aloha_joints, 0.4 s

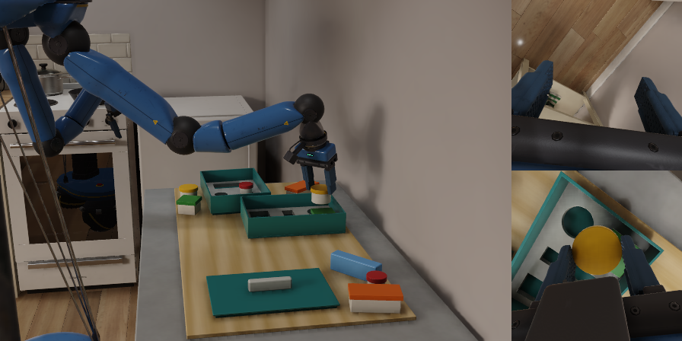R joints 44 45 64 15 -100 -55, 574 -609 115, 28 7 -96, 26 -96 0, 54. L joints 11 9 126 0 -114 -98, 496 299 126, 35 7 -93, 93 4 36, 94. Torso joints 643. Base. Camera -540 -1752 627, 59 75 -28, 79 -62 -1
[0.196, 0.160, 2.201, -0.003, -1.994, -1.718, 1.00, 0.761, 0.789, 1.123, 0.253, -1.749, -0.962, 0.58, 0.643, 0.000, 0.000, 0.000]

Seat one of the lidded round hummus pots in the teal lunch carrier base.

[0.196, 0.160, 2.201, -0.002, -1.994, -1.718, 1.00, 0.704, 0.749, 1.140, 0.250, -1.711, -0.913, 0.48, 0.643, 0.000, 0.000, 0.000]
